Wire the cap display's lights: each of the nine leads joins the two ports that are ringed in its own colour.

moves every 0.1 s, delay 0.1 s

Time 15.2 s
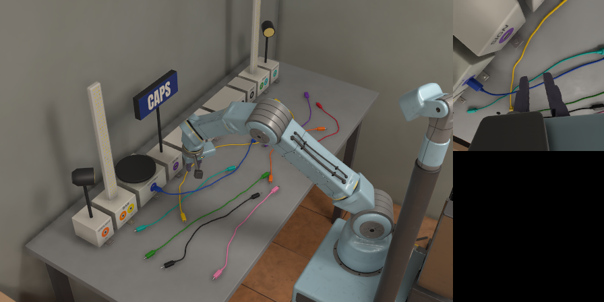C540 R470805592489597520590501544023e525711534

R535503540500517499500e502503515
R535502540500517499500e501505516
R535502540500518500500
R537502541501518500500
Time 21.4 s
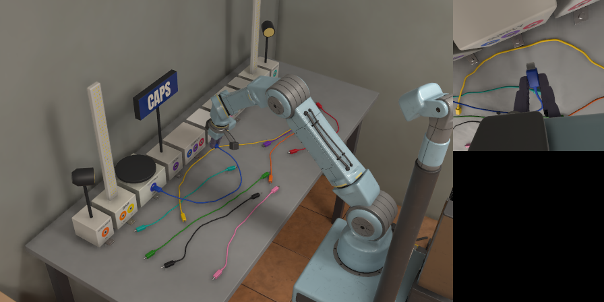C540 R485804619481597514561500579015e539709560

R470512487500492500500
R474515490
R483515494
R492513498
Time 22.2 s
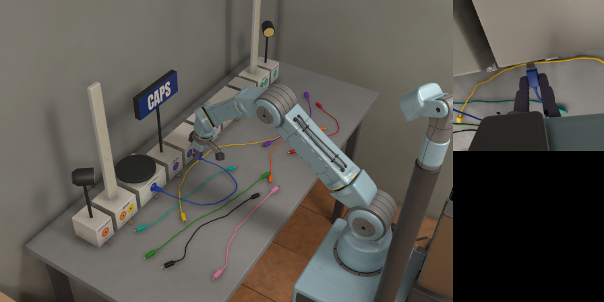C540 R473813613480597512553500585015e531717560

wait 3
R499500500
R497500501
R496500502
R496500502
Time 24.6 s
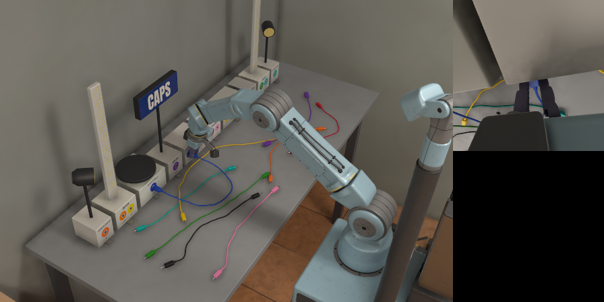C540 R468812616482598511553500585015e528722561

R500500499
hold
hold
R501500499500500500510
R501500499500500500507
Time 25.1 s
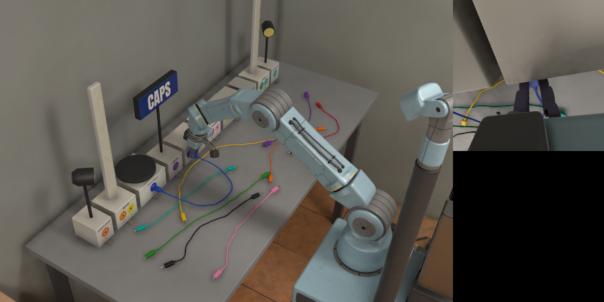C540 R468812616482598511553500585016e528721561

hold
hold
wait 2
R503492497500498500500
R507484493500495500500
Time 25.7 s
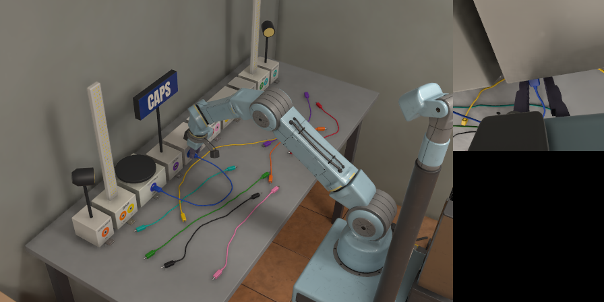C540 R469812615482598511553500585023e529720560

R512479485500490500500
R512482476500486500500
R503488464500483501500
R493495454500482500500
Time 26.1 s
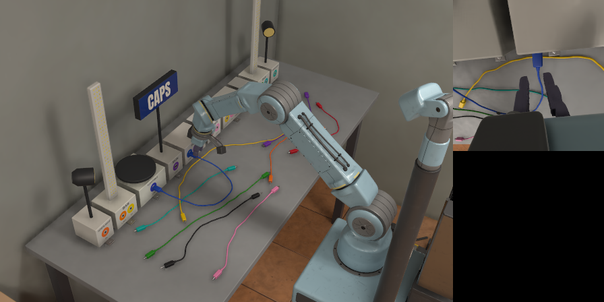C540 R473805609480598509541500591023e535712558

R486500449500482500500
R484502447500482500500
R483502448500483500500
R482503447500483500500
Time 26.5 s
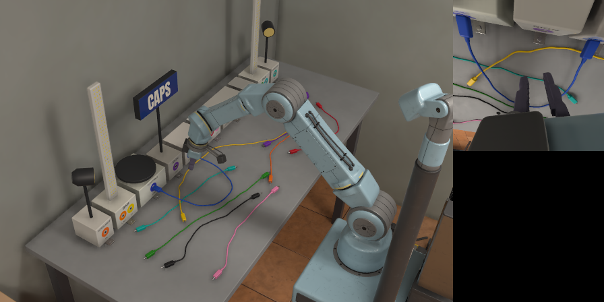C540 R468804588478597503515500599023e536707551

R483503447500483501500
R484503448500483501500e492499481
R483502447500483500500
R483502447500483500500
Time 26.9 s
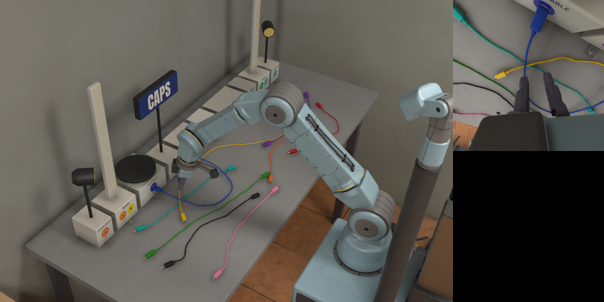C540 R461805565477597497489500599023e533706543

R483503448500483500500
R483503448500482501500
R483503447499482501500
R484503448499483500500
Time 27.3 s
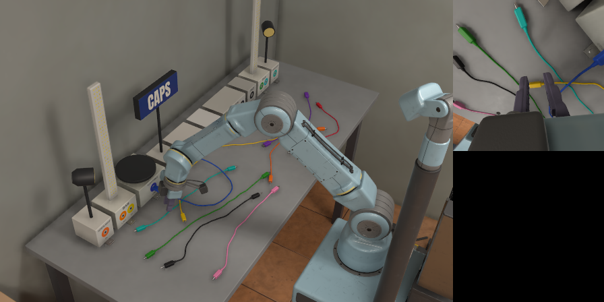C540 R452806539478597491460500591023e527708534

R484505449500483500500
R485507452500483501500
R488507460500485501500
R490507468500488500500
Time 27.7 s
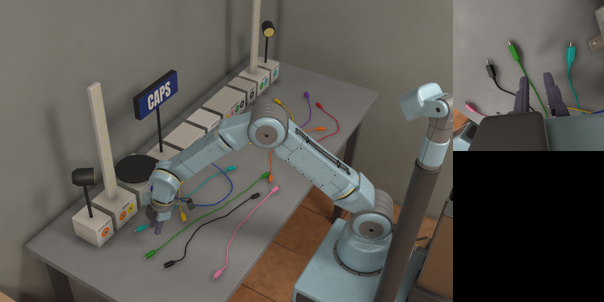C540 R446808520481597486440500580023e523712528

R493506477499491500500
R496504485499494500500
R498502494500497500500
hold
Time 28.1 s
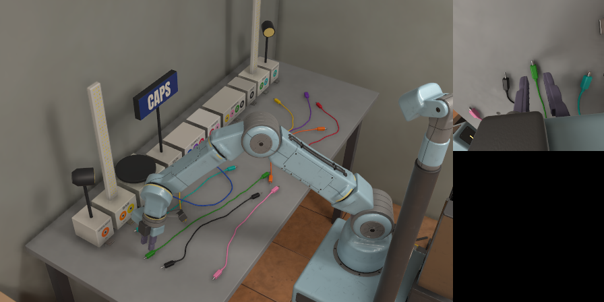C540 R443811509483597482429500570023e519716525

hold
hold
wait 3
R501506501500500500497
R502513503500500500497
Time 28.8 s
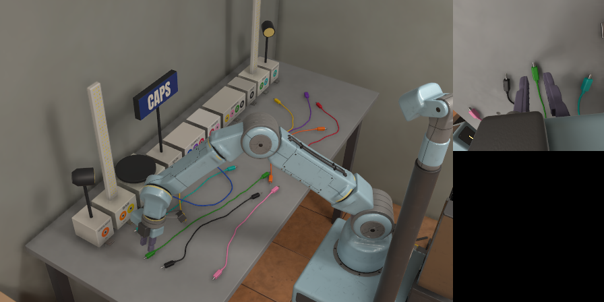C540 R443811509483597482428500570023e519716525

R503519505500501500500
R503519505
R502516503
R501512501
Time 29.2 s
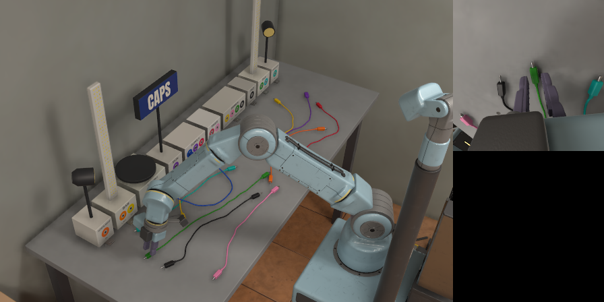C540 R444818510483597483429500570020e517719526

R500506500
hold
hold
hold
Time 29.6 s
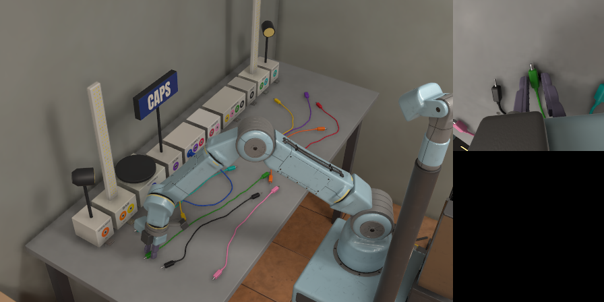C540 R444821511483597483429500570020e516721527

R500500500500500501480
hold
R500500500500500500500
hold
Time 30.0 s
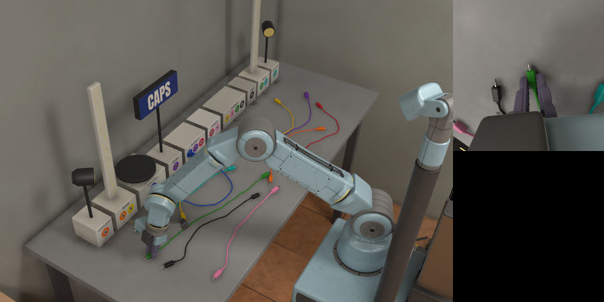C540 R444821511482597483429500570012e516720527

hold
hold
hold
hold
R502491503500501500500
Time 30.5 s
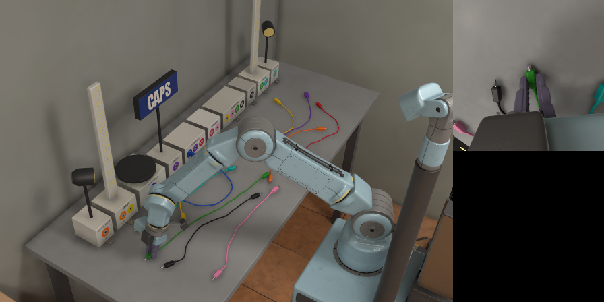C540 R444821511483597483429500570011e516720527

R505482508500503500500
R511475519500507500500
R517475529500512500500
R522477537500515500500
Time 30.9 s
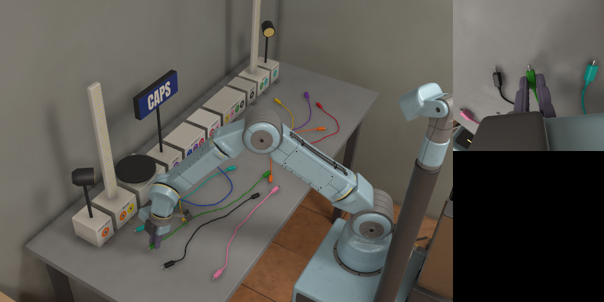C540 R448812518481597485437500577011e523712529

R525481542500516499500
R526488544499515499500
R527494545500515500500e520484513
R528498547500515500500e518487512
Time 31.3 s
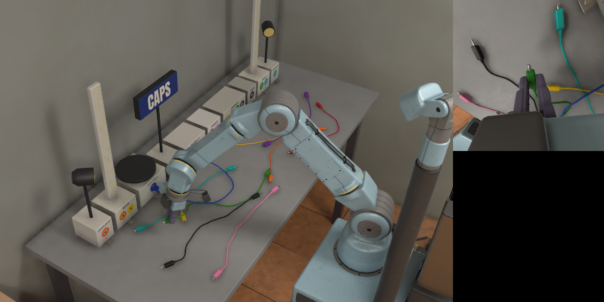C540 R458806535478597488454500589011e531705534

R528499546500515500500e517490515
R527500546500514500500
R527500546500514500500
R528500547500515500500
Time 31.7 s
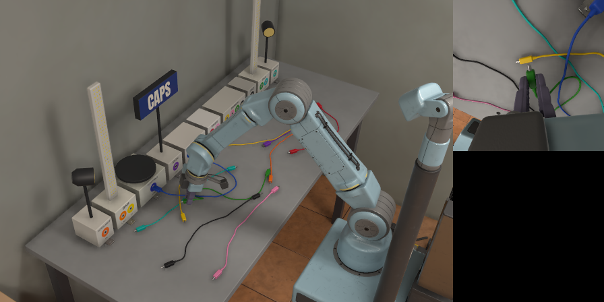C540 R472806557476597494478500597011e540699543

R528501547500515499500
R528500547501514499500
R527500546500514500500
R528500546500514500500
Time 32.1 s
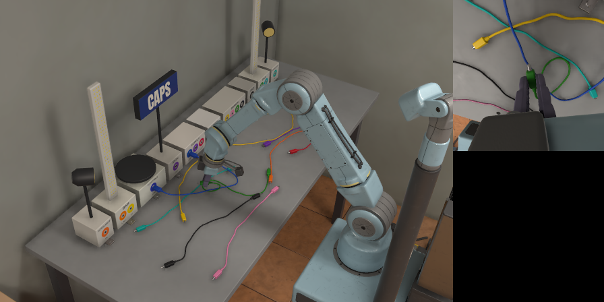C540 R483806575476597499497500600011e545698548

R528501546500514500500
R528500545500515500500
R529500547500515500500
R528500546500514500500
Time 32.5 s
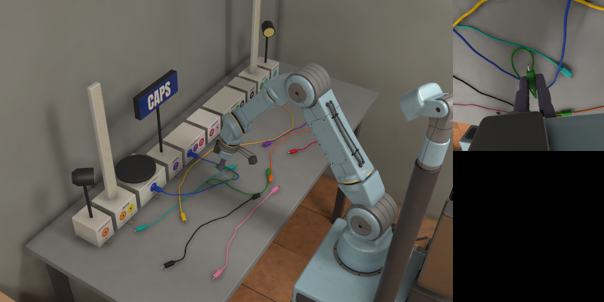C540 R497806598476597505522501598011e552698558

R528501546500514500500
R527500546501514500500
R526500543501514500500
R523500537500512500500
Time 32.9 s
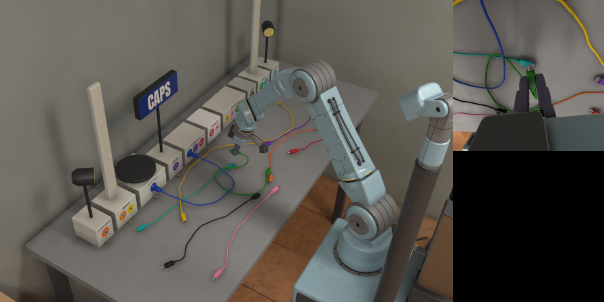C540 R509806617477597511542500591011e557700565

R519500530500509500500e502506510
R513500522500507500500
R508500513500505500500
R504500507
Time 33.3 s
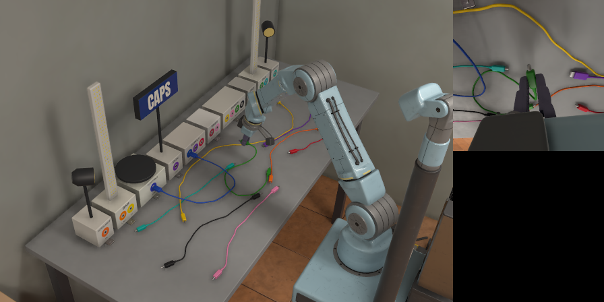C540 R514806627478597512552501586011e557702568

hold
hold
hold
B500498500
B500490500
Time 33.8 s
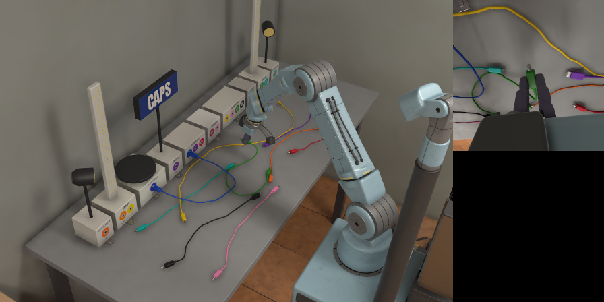C540 R515806628479597513553500585011e557702569

B500479500
B500468499
B500459499
B500451499
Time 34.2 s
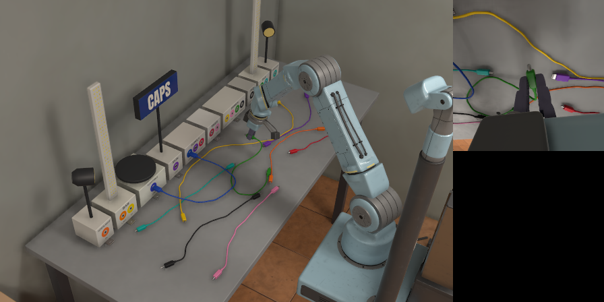C540 R522806639479597513553500585011e564702580

B500444499
B500439499
B500437499
B500436499
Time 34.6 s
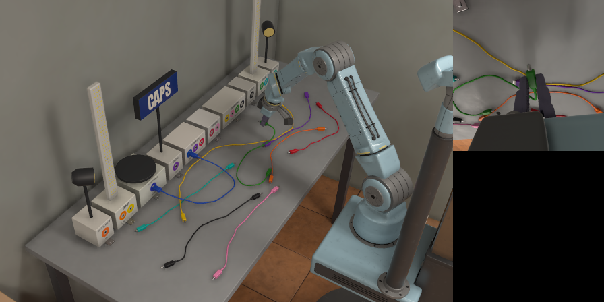C540 R536806661479597513553500585011e578702602

B501437499
B501440499
B500445499
B500451499
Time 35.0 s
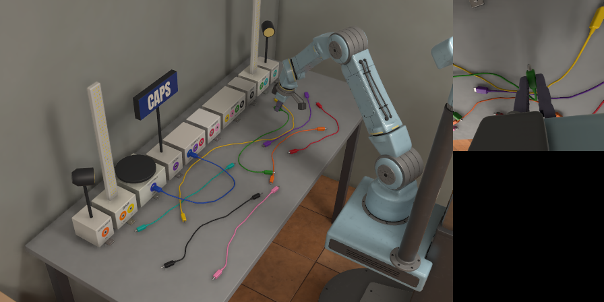C540 R550806684479597513553501585011e592702625

B500459499
B500468499
B501479500
B501490500
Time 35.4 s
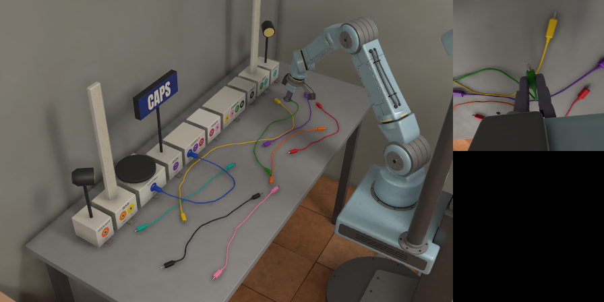C540 R558806697479597513553501585011e599702636

hold
hold
hold
hold
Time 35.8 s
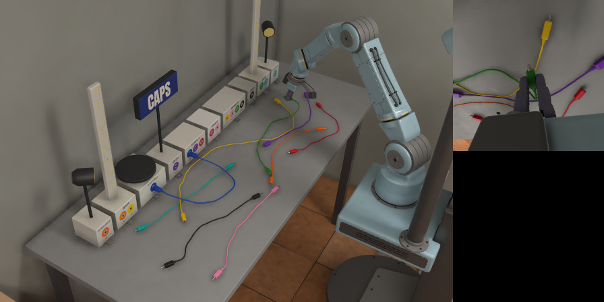C540 R558806697479597513553500585011e600702638

R500500501
R496501508
R493502517
R488503529
R484504537
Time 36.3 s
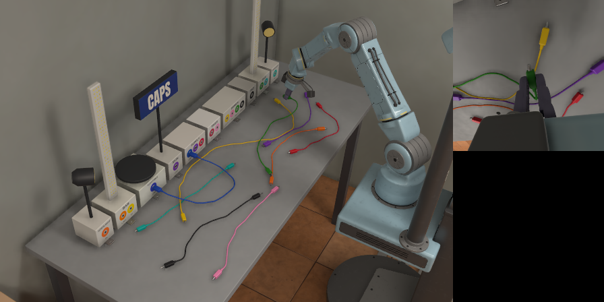C540 R557807701479597513553500585011e599704640

R480507540500499500500
R479510536
R479511530
R481511522
